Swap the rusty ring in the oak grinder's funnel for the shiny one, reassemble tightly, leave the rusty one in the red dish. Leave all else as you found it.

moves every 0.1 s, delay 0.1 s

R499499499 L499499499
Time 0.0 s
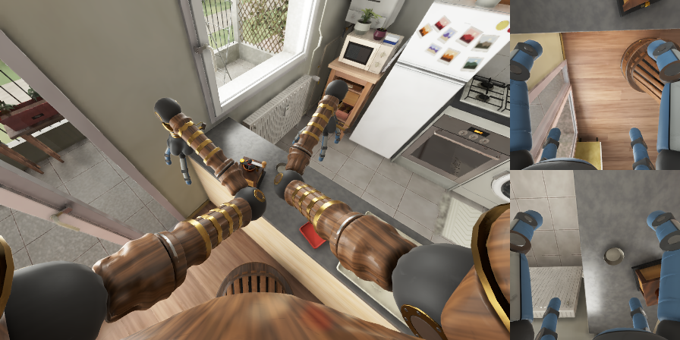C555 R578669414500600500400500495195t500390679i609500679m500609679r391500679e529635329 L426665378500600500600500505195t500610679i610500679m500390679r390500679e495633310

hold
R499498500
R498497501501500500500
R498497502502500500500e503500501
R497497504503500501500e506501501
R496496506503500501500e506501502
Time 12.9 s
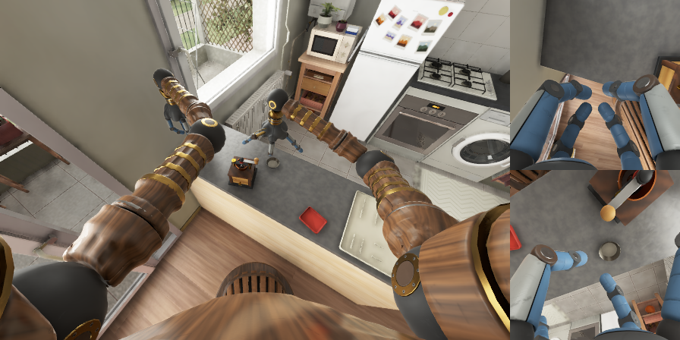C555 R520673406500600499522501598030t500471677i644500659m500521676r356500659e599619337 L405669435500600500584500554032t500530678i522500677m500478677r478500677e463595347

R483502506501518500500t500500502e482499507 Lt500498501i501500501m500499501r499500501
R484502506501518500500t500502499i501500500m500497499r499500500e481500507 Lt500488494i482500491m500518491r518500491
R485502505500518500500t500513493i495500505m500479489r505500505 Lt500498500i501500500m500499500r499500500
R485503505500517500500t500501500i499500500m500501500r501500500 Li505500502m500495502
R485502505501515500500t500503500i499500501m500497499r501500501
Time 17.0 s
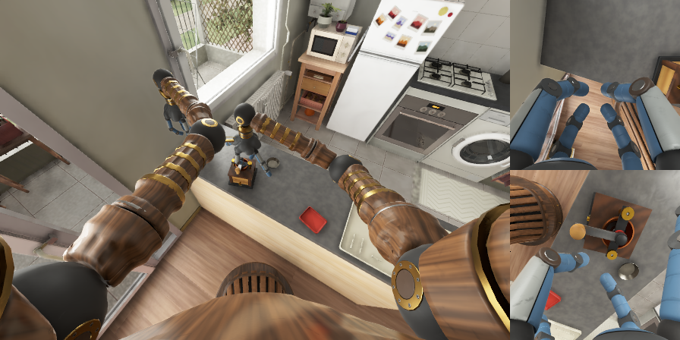C555 R490678392500600500567499574032t500474679i644500660m500526679r356500660e579625340 L404669434500600500583500555033t500526679i527500679m500473679r473500679e464595348

R505501517
R502499507
R501498501
R500499498
hold
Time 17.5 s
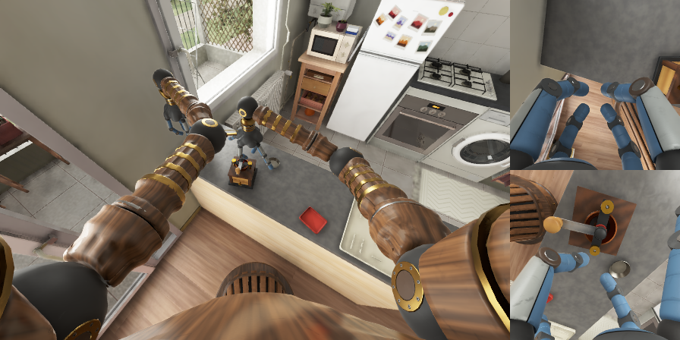C555 R492678401500600500567500574032t500474679i644500660m500526679r356500660e578621342 L405669434500600500583500555033t500526679i527500679m500473679r473500679e464595347

hold
hold
R500507499
R500516499
R500523498
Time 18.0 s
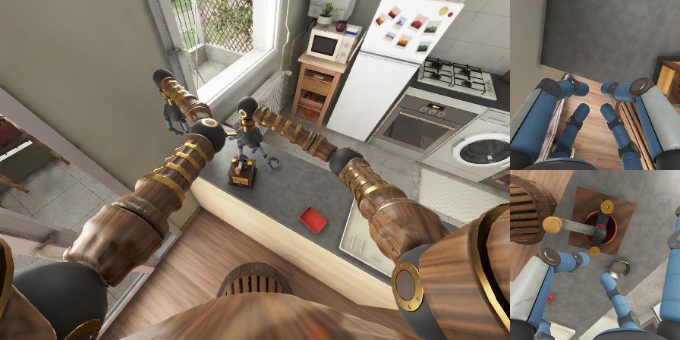C555 R492680401500600500567500574032t500474679i644500660m500526679r356500660e578621342 L405670434500600500583500555033t500526679i527500679m500473679r473500679e464595347

R500526498
R500526498e496507496
R500523498e497504498
R500519499
R500514499
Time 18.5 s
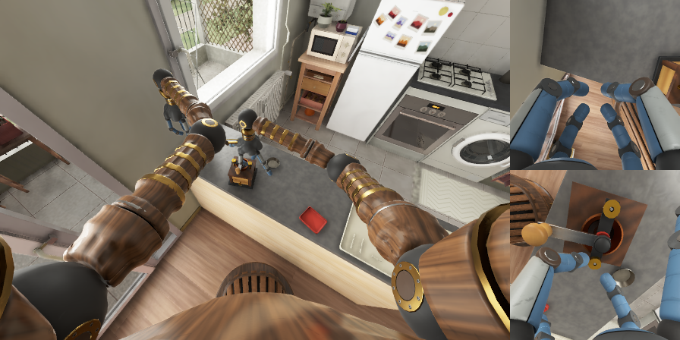C555 R492693401500600500567500574032t500474679i644500660m500526679r356500660e577626339 L405669434500600500583500555033t500526679i527500679m500473679r473500679e464595347

R501507498
hold
R501499499
hold
hold
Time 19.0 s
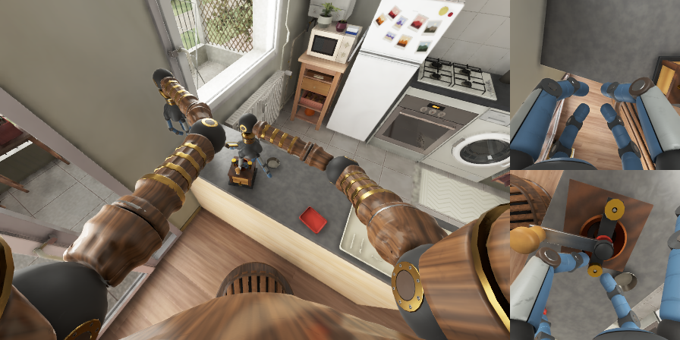C555 R492697401500600500567500574032t500474679i644500660m500526679r356500660e576627338 L405669434500600500583500555033t500526679i527500679m500473679r473500679e464595347

hold
Rt500505500i502500498m500495500r498500498
hold
Rt500505500m500495500
Rt500505500i503500497m500495500r497500497
Rt500505500m500495500
Rt500501500m500494500
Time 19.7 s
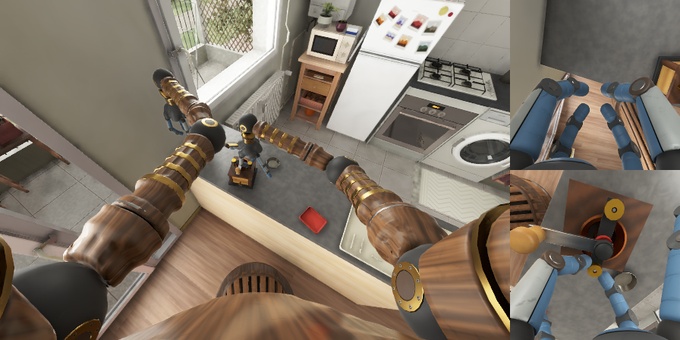C555 R492697401500600500567500574021t500480679i642500661m500520679r358500661e576627338 L405669434500600500583500555033t500526679i527500679m500473679r473500679e464595347

Rt500509495i502500498m500487493r498500498
Rt500518489i499500501m500474483r501500501
Rt500525483i495500504m500465473r505500504
Rt500524484i493500505m500467475r507500505
R500498498500493500500t500525484i492500506m500466475r508500506
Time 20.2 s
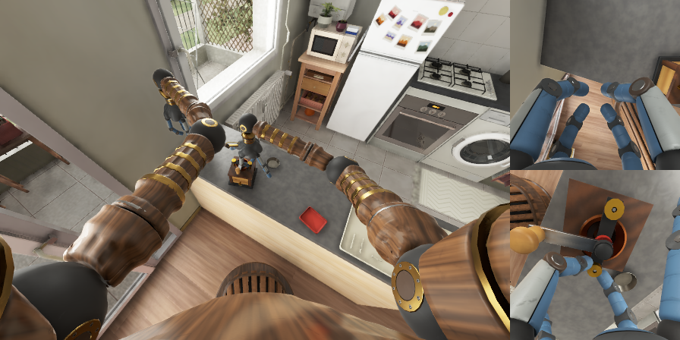C555 R492697401500600500567500574016t500482678i640500663m500517679r360500663e576627338 L405669434500600500583500555033t500526679i527500679m500473679r473500679e464595347

R500498498500481500500t500524485i492500506m500466476r508500506
R500498499500474500500i492500505r508500505
R500498498500472501500i496500503r504500503e501488508
R500498498500472501500
R500498498500472500500i498500501r502500501
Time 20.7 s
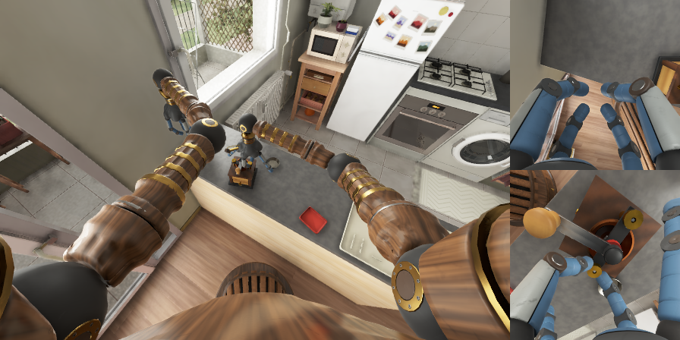C555 R492698401500600500537500593015t500482678i628500672m498518678r372500672e578625340 L405669434500600500583500555033t500526679i527500679m500473679r473500679e464595347

R501498498500472500500i500500499m503466476r500500499
R501498499500472500500e500489507
R501498499500472500500
R500498499500473500500
R500498499500479500500
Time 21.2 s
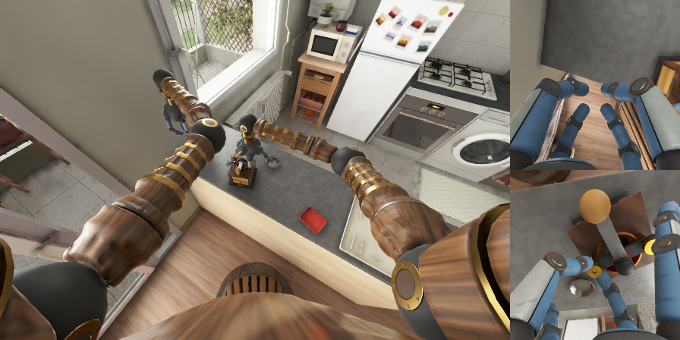C555 R492698401500600500484500599016t500482678i623500675m499517678r377500675e580620343 L405669434500600500583500555033t500526679i527500679m500473679r473500679e464595347

R500498499500490500500
hold
hold
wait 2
R501498499
hold
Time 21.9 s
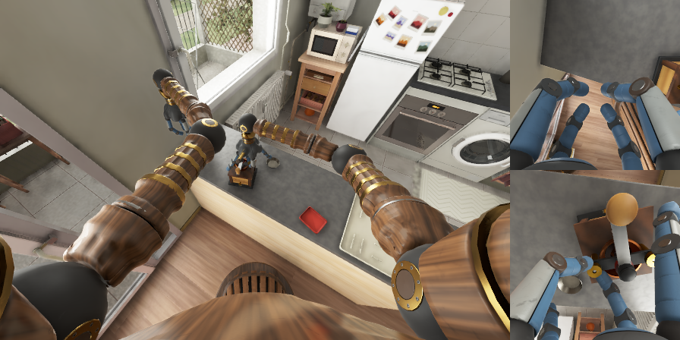C555 R492697401500600500465500594016t500482678i623500675m499517678r377500675e580618344 L405669434500600500583500555033t500526679i527500679m500473679r473500679e464595347

hold
Rt500513493i503500498m502481489r497500498
Rt500501500i501500500m500499500r499500500
Rt500499500m500501500
Rt500499499i501500499m500501499r499500499
Rt500499499m500501499
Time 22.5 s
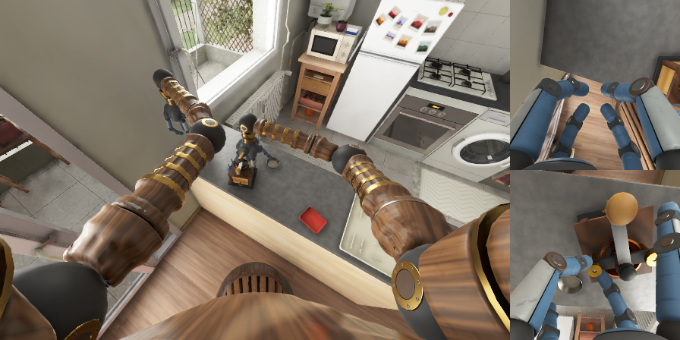C555 R492697401500600500465500594019t500480679i623500675m499519679r377500675e580618344 L405669434500600500583500555033t500526679i527500679m500473679r473500679e464595347

Rt500498499m500503499
Rt500496500i502500499m500504500r498500499
Rt500497500i501500500r499500500
R500499498t500499500i511500493r489500493
Ri516500489m501501500r484500489
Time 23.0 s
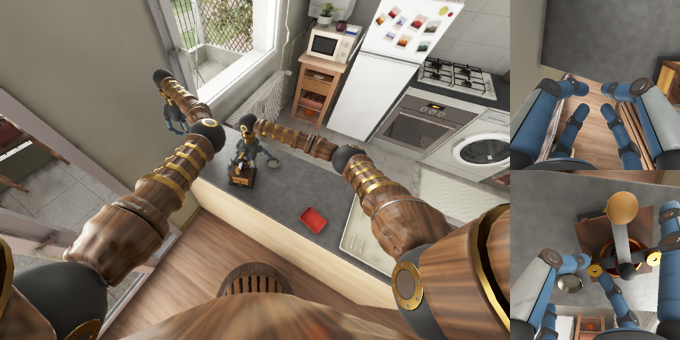C555 R492697401500600500465500594027t500476679i625500674m499523679r376500674e580618344 L404669434500600500583500555033t500526679i527500679m500473679r473500679e464595347

R500499498500511500500e496499501
R500499499500530500500
R500499499500542500500i508500493r492500493
R501500498500546500500e492514494
R500499498500547500500t500499500
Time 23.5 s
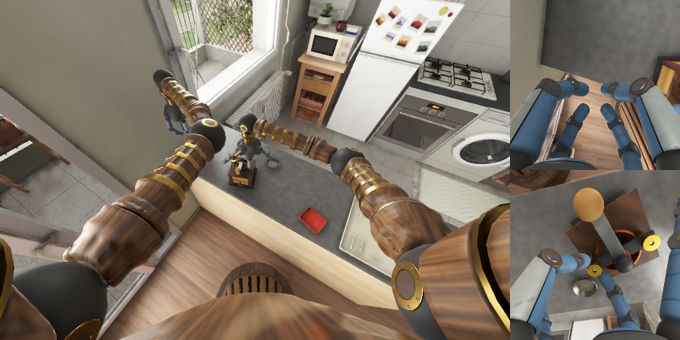C555 R492697401500600500512500599028t500476678i642500661m500524679r358500661e578623341 L405670434500600500583500555033t500526679i527500679m500473679r473500679e464595347

R500499499500547500500e491512493
R500500498500536500500i501500499r499500499
R500499498501517499500r499500499
R500499498
hold
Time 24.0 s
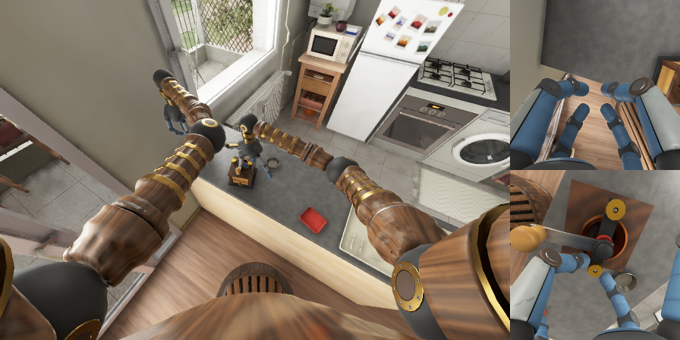C555 R492697401500600500567500574029t500475678i645500658m500524679r354500658e576628338 L405670434500600500583500555033t500526679i527500679m500473679r473500679e464595347

hold
hold
hold
R500500499
hold
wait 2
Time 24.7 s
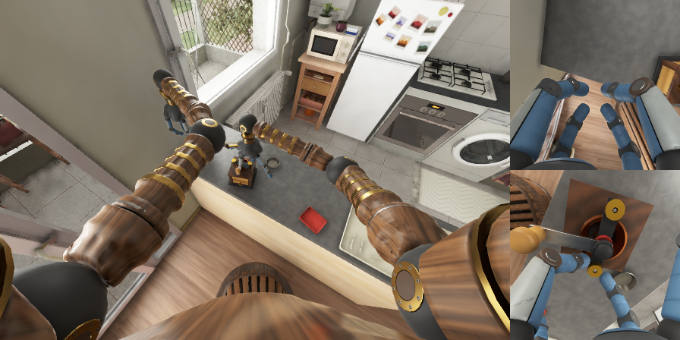C555 R492698401500600500566500575029t500475678i646500658m500524679r354500657e576628338 L405670434500600500583500555033t500526679i527500679m500473679r473500679e464595347

Rt500504500m500496500
hold
Rt500504500m500495500
Rt500504500m500495500
Rt500499500m500499499
Rt500512493i497500503m500481489r504500503
Rt500525483i492500506m500464473r507500506
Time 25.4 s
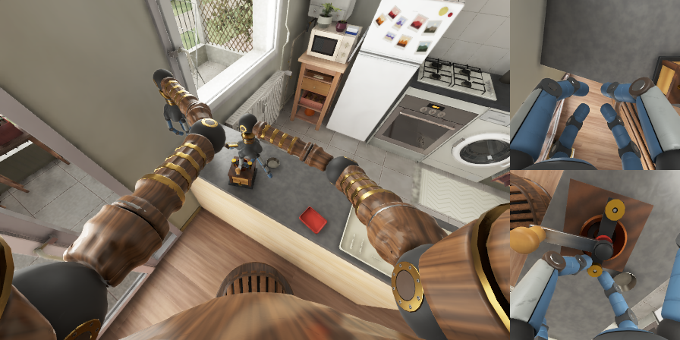C555 R492697401500600500566500575021t500479679i646500658m500520680r354500657e576628338 L405670434500600500583500555033t500526679i527500679m500473679r473500679e464595347

Rt500533476m500454461r508500506
R501498498500494500500i492500506r508500506
R501498498500482500500i492500506m501456464r508500506
R501498498500474500500t500530478i492500505m502456463r508500505e502489508
R501498498500472500500i492500505r508500505
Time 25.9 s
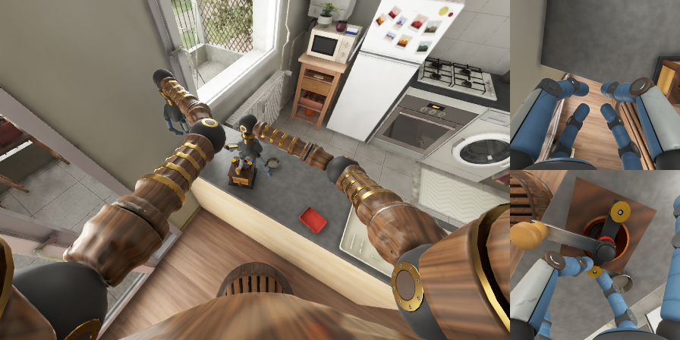C555 R492698401500600500556500583015t500483677i635500666m498518677r365500666e577627338 L405670434500600500583500555033t500526679i527500679m500473679r473500679e464595347

R501498498500472500500i492500505m504456463r508500505 L501498498
R501498498500471501500i492500505r508500505
R501498498499471500500i491500505r509500505e501488507
R502498499499472500500i492500504m505456463r509500504
R501498499500472500500i494500503r507500504
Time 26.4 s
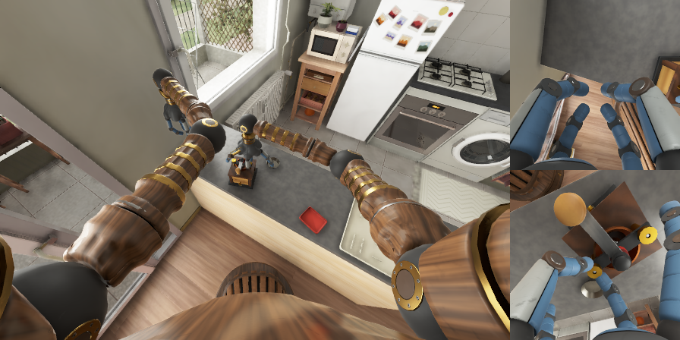C555 R492698400500600500506500600015t500483677i622500674m497518677r377500673e579622342 L405669434500600500583500555033t500526679i527500679m500473679r473500679e464595347

R501498499500472500500
R502498499500478500500e499490506
R501498499500490500500
hold
hold
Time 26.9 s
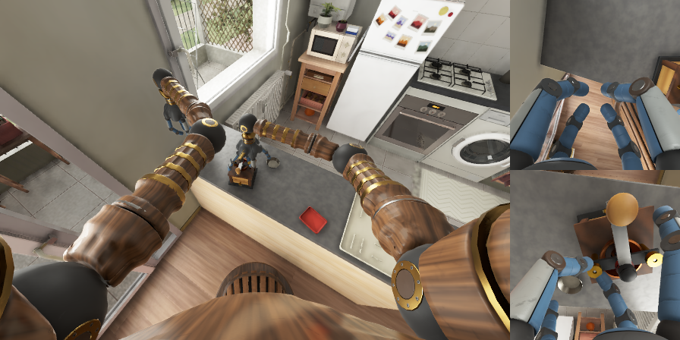C555 R492698401500600500465500594015t500483677i617500677m498518677r384500677e580618344 L405669434500600500583500555033t500526679i527500679m500473679r473500679e464595347

hold
Rt499523484i499500500m503465474
Rt500508496m502487493
Rt500499500i501500500m500501500
Rt500499500i501500500
Rt500499499m500501499
Rm500500499
R501499498500502500500
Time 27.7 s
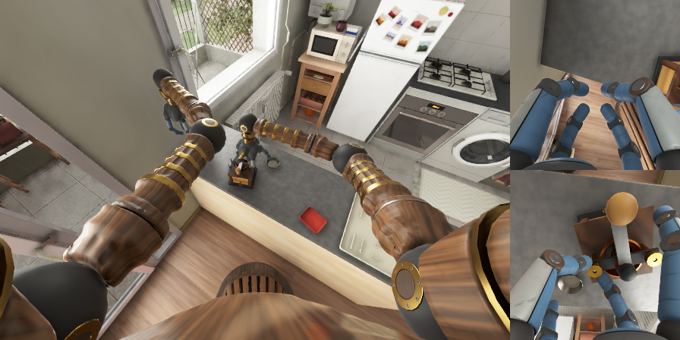C555 R492697401500600500465500594021t500480677i617500677m498520678r384500677e580618344 L405669434500600500583500555033t500526679i527500679m500473679r473500679e464595347

R500498498500515500500
R500498499500529500500
R500498498500536500500e493509496
R500499498500534500500
R500499499500520500500
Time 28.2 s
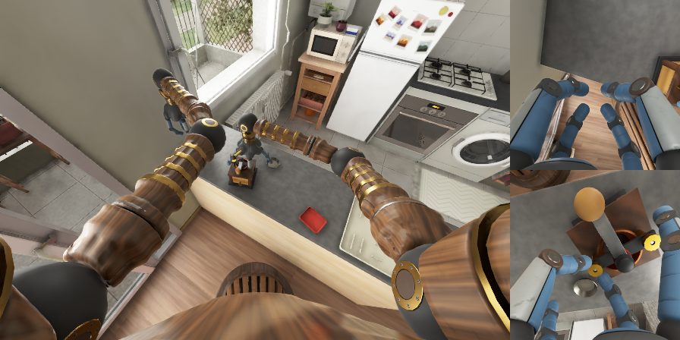C555 R492697401500600500502500600022t500479677i617500677m498521678r384500677e579621342 L405669434500600500583500555033t500526679i527500679m500473679r473500679e464595347

R500500499500507500500
R500499499
hold
R500499498
R499498496
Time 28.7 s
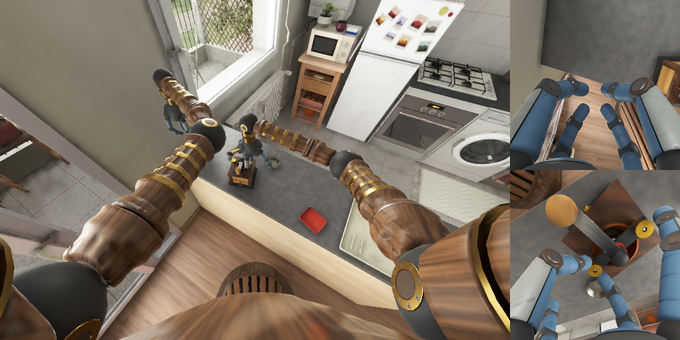C555 R492697401500600500521501598021t500480677i617500677m498520677r384500677e579623341 L405669434500600500583500555033t500526679i527500679m500473679r473500679e464595347

R497498493
R489499491t500501500
R483499493
R489499508m502493497e483491509
R501500522m502491496
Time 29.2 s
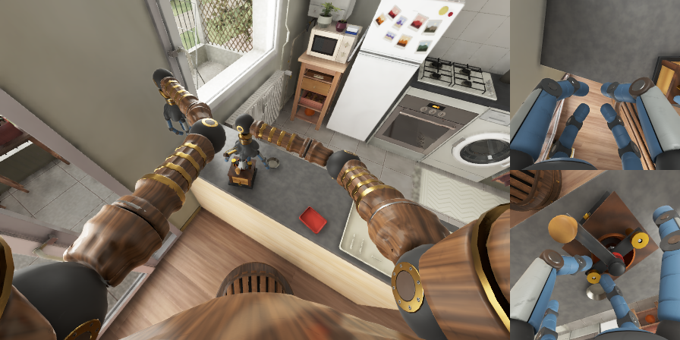C555 R487697399500600500520501598025t500481677i617500677m498525679r384500677e576623341 L404669434500600500583500555033t500526679i527500679m500473679r473500679e464595347

R511499512t500499501i507500497m501497499r493500496
R517499494t500497501i517500490m501502501r483500491
R523499494m501504502r483500490
R526500499
R515500488i504500497e512503495
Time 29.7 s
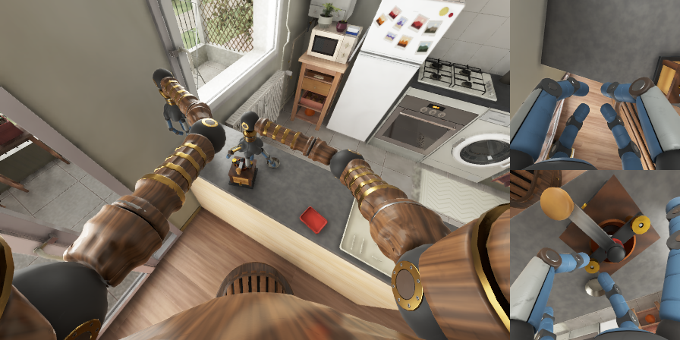C555 R495696403499600500520501598029t500474679i632500668m499522678r369500669e579622342 L405669434500600500583500555033t500526679i527500679m500473679r473500679e464595347

R499500475t500504499e506505495
R488500485t500501500i505500496r495500496
R482499502t500499500i508500494m500501500r492500494
R478499504t500499500i508500494r492500494
R477499499m505500500
